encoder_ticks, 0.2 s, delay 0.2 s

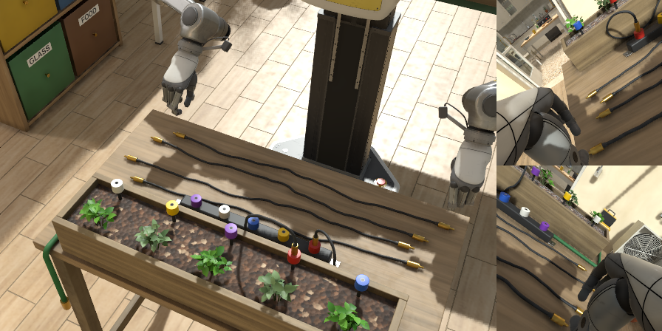R joints 10 63 -47 139 5 -74 74, 474 -286 87, 10 -1 -99, 99 -3 10, 12, tips 16 31 122, 18 71 124, 7 47 80, -11 43 71. L joints 4 84 -41 131 21 -53 77, 470 422 83, -2 1 -100, -99 -11 2, 12, tips 16 -31 122, 18 -71 124, 7 -47 80, -11 -43 71. Torso joints 743. Base. Camera 1452 369 1097, -62 -29 -72, -43 90 1
2159,2770,1512,3629,2107,1206,2889,12,16,31,122,18,71,124,7,47,80,-11,43,71,2088,3009,1586,3543,2284,1440,2925,12,16,-31,122,18,-71,124,7,-47,80,-11,-43,71,743,0,0,2048

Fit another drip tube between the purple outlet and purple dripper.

2170,2784,1506,3611,2160,1226,2860,12,17,30,122,18,70,124,7,47,80,-11,43,71,2058,2966,1598,3539,2204,1397,2980,12,16,-30,122,17,-71,124,7,-47,80,-11,-43,71,743,0,0,2048
